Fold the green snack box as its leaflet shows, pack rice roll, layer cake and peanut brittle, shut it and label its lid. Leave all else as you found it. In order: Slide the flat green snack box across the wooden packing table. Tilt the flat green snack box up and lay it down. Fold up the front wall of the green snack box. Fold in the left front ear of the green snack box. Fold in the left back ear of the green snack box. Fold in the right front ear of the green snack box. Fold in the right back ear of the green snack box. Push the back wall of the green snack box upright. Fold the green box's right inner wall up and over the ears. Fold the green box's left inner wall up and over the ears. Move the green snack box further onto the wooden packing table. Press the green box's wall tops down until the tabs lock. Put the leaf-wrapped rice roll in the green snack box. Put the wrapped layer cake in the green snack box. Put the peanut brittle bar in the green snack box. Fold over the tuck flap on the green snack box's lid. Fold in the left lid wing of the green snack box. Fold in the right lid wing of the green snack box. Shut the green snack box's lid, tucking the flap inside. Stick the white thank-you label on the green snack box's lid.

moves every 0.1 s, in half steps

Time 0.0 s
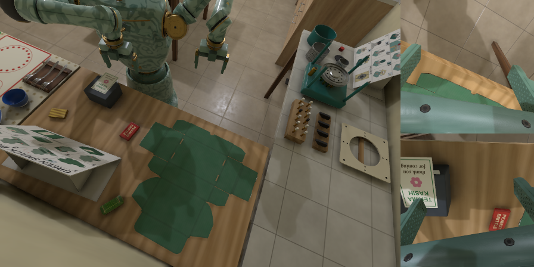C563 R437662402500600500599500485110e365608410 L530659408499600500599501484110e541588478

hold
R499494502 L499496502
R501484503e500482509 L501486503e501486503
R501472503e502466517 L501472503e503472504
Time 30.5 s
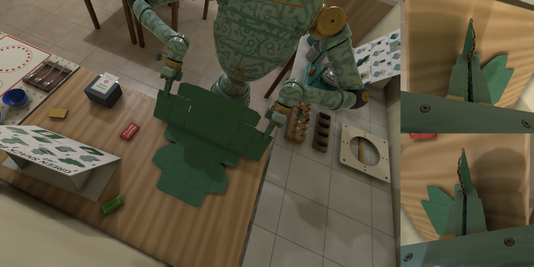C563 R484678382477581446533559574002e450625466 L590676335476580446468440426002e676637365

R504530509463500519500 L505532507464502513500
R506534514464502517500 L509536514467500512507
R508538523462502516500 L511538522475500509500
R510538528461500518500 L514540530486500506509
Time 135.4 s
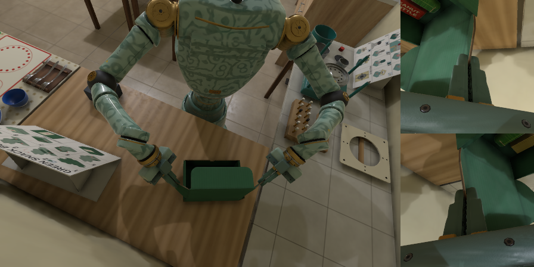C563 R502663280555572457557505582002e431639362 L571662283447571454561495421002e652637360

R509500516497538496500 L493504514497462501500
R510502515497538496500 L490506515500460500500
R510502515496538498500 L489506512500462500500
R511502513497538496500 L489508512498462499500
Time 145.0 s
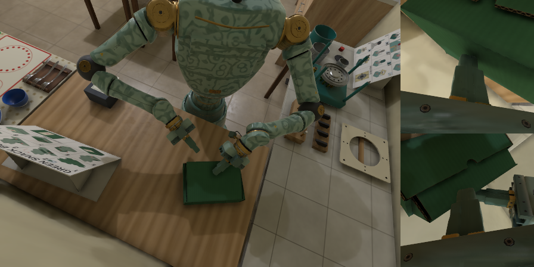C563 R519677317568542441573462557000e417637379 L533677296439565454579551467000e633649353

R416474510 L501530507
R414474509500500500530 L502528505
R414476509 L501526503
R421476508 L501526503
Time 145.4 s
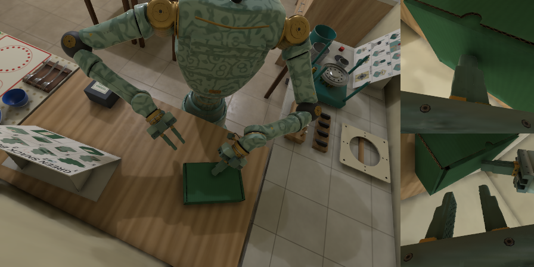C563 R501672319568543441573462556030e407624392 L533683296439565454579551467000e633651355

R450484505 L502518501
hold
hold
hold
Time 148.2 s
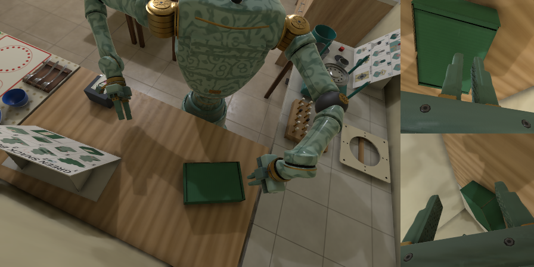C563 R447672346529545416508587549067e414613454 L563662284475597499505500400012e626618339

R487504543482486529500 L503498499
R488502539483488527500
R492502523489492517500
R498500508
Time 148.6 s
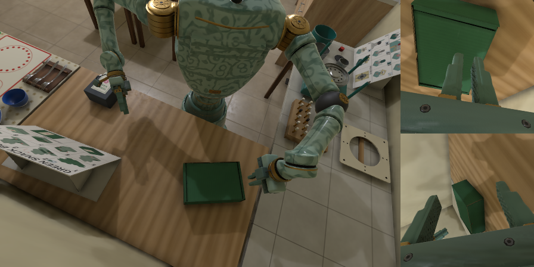C563 R445672353528541413487591539070e420613463 L563662284476597499505500400012e626618339

hold
R500500500
hold
L502500501
L506500501500498500500 B500500498
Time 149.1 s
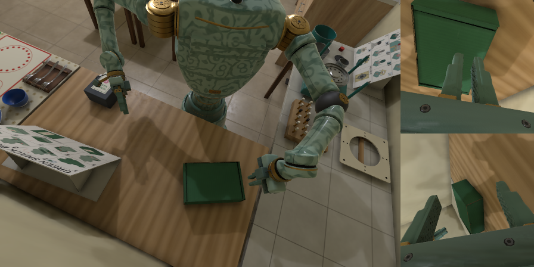C563 R445672353528541413487591539070e420613463 L563662284476597499505500400012e626618339

L511500501 B500499496
L515500501500498500500 B499499494
L517500502500498500500 B499499493
L521498502500496500500 B499499491
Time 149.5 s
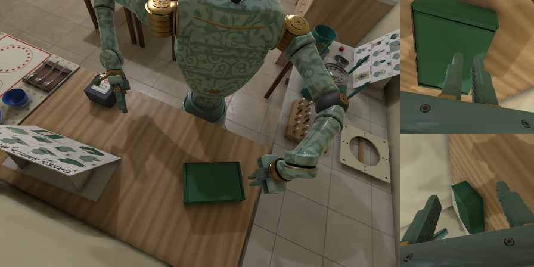C563 R443672355527541413488591539070e420613465 L563662284476597499505500400012e627618338

L526498502500494500500 B498499489
L529500502500494500500 B498499488
L532498503500496500500 B498499486
L535498503500494500500 B498498485
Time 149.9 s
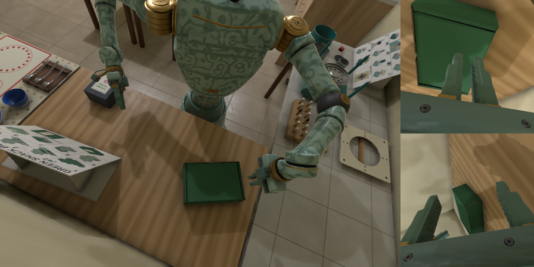C563 R440672359524541412490591539070e421613470 L564662284475597499505500400012e628618338

L538500504501494498500 B498498484
L541500504501494498500 B498498482
L544500503500492500500 B498498481
L546498504500492500500 B497498480
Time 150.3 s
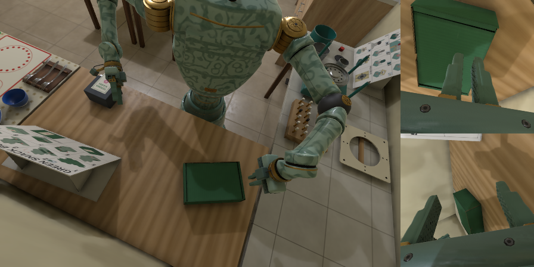C563 R435672366519541411492591540070e422613478 L564662284476597499505500400012e628618337

L550498504500492500500 B497498479
L552498505500490500500e540492519 B497497478
L553500503500490500500 B497497478
L553498503500490500500 B497498477
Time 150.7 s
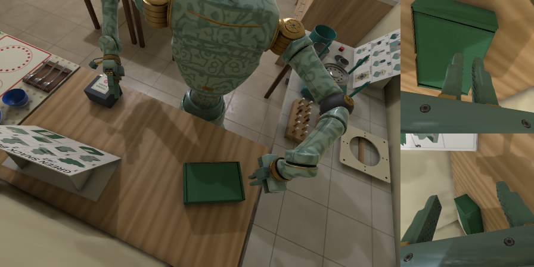C563 R430672374513541410494591540070e424613487 L564662284476597498505500400012e630617336

L556498505500490500500 B497498477
L558498506500490500500 B497497476
L556500505500492500500 B497497476
L554500504501492498500 B497497475
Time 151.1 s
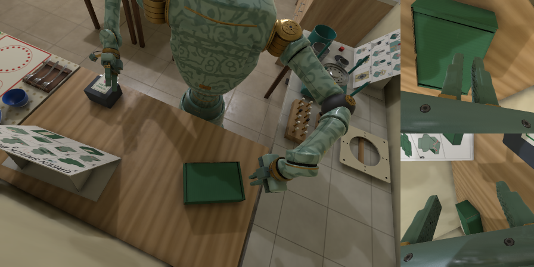C563 R425672384507541409497591541070e427613496 L564662284476597498505499400012e631617336

L559500504501490498500 B496497475
L559498504500490500500 B496497475
L560498507500490500500 B497497475
L556500505500490500500 B497498476
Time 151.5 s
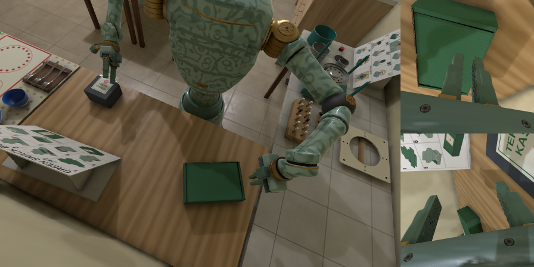C563 R420672394500541409500591541070e431613506 L564662284476597498505500400012e630616336

L555500502500490500500 B497498476
L556498505500490500500 B497497476
L554498506500490500500 B497497477
L550498504501492498500 B497498478
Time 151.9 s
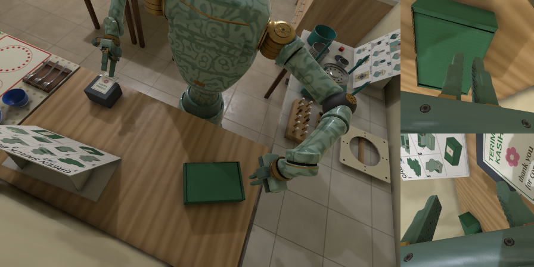C563 R417672404494541409503591541070e436613515 L564662284476597498506499400012e631615337

L550500504503492499500 B497498479
L548500503502492501500 B497498480
L546498504500492500500 B497498480
L543498505498492499500 B498498481
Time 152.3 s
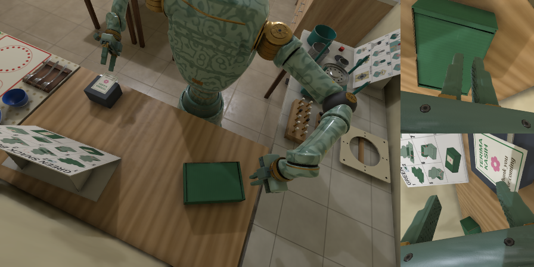C563 R414672413488541409506591540070e440613523 L564662284476597499506500400012e630614337

L541500504500492500500 B498498483
L538500502500494500500 B498498485
L535498503500494500500 B498498486
L530498502 B498498487
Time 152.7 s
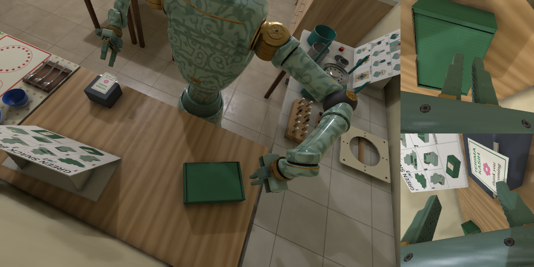C563 R413672420484541410507591540070e443613528 L565662284476597498506500400012e630613338

L526498502500496500500 B498499488
L524500501500496500500 B499499489
L520500501500496500500 B499499491
L513500500 B499499494
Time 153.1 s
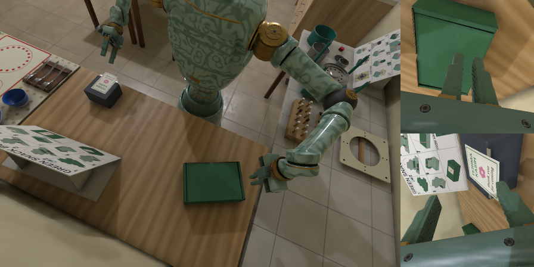C563 R412672425481541411509591540070e446613532 L564662284475597499506500400012e629613338

L511498501500498500500 B499499495
L509500500 B500500496
L504500500
L503500499
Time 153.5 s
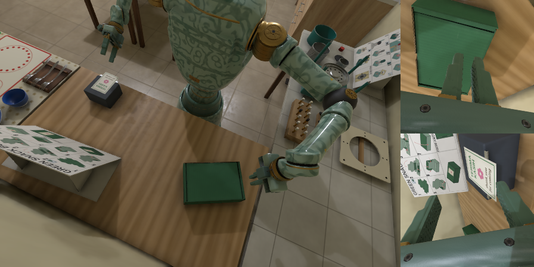C563 R412672426480541411509591540070e447613533 L564662284475597499505500400012e629612338

hold
hold
hold
R501504498498498499485
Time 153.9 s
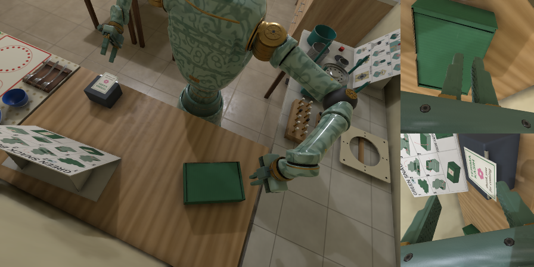C563 R412672426480541411509591540070e447613533 L564662284475597499505500400012e629612338

R505524491488492498500
R507542486479484498500
R506532489483488498500e487544486
R504512497e482504491
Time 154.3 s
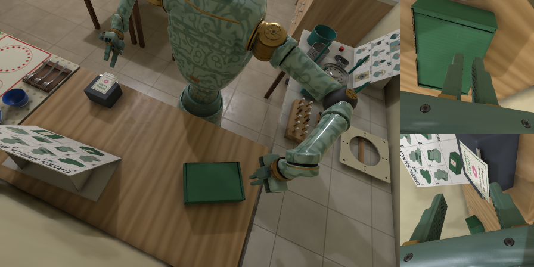C563 R412678424487531406508595530055e446623531 L564662284476597499505500400012e629612338

R503502499500498500500e480482496
R502500501e478478495
Re477480492
Re482482495
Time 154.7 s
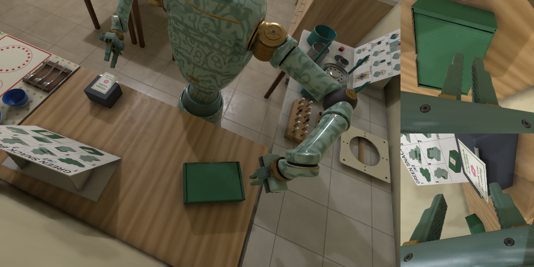C563 R413679424488531406508595530055e441619530 L564662284476597499505500400012e629612338

R500498500e480480494
Re476480490
Re473476488
Re473474488
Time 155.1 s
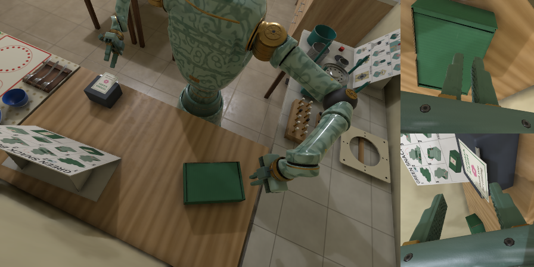C563 R413679424488531406508595530055e436614528 L564662284475597499505500400012e629612338

Re472476485
Re469476481
Re466470480
Re467472478
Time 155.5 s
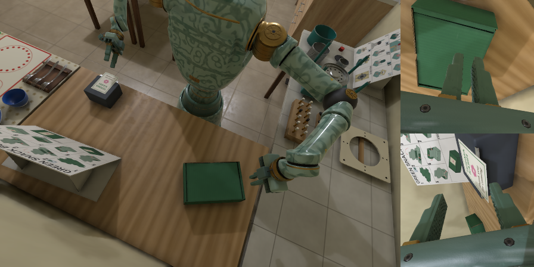C563 R413679424488531406508595530055e429609524 L564662284475597499505500400012e629612338

Re463472471
Re464474470
R500498500e469476472
Re470478471
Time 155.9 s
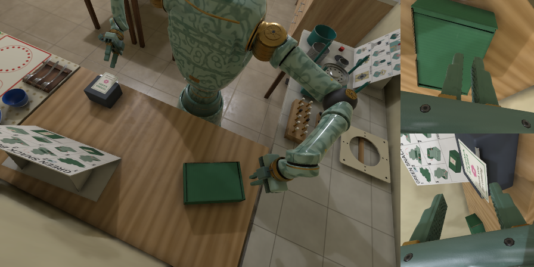C563 R413679424488531406508595530055e422603518 L564662284476597499505500400012e629612338

Re472480472
Re473484470
Re475484471
R500500500499500502485e479488475
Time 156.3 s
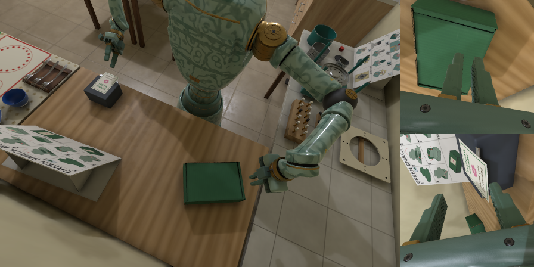C563 R413679424488531406508595530055e416599512 L564662284476597499505500400012e629612338

R503516495493494501500e468514463
R507540488480486499478
R509546475477484497500
R506536467480488499497
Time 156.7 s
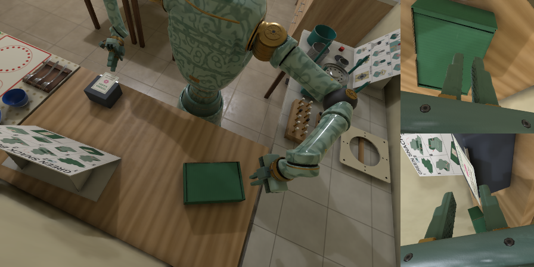C563 R414685421496520402507598520031e409608503 L564662284476597499505500400012e629612338

R503522461486492501500
R499510459492496503500
R496504469497500501500
hold
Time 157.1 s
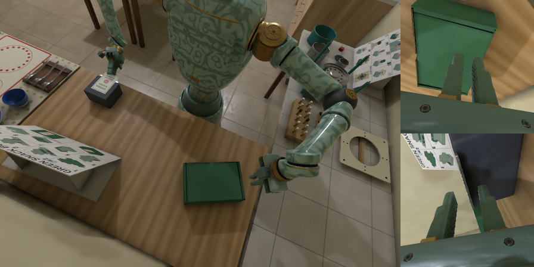C563 R414688413499513401505599513028e406616498 L564662284476597499505500400012e629612338

hold
R502498501500500500492
R500500500
R500500500
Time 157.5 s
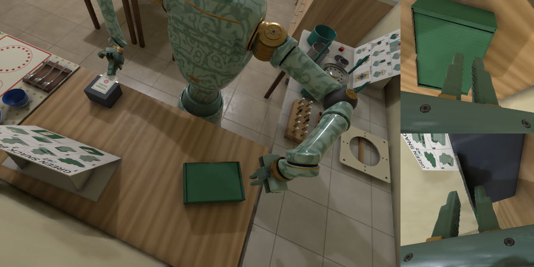C563 R414688413499513401505599513020e406616498 L564662284475597499505500400012e629612338

hold
R502498501500500500480
hold
R499504502
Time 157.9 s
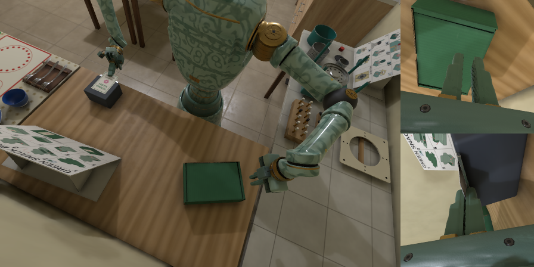C563 R414688413499512401505599512000e406616498 L565662284475597499505500400012e629612338

hold
hold
hold
R499490502
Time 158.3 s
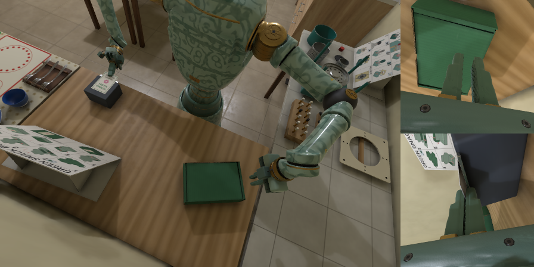C563 R414688413499512401505599512000e406616498 L565662284475597499505500400012e629612338

R500470500
R502434501
R507410495
R528426468500496500500
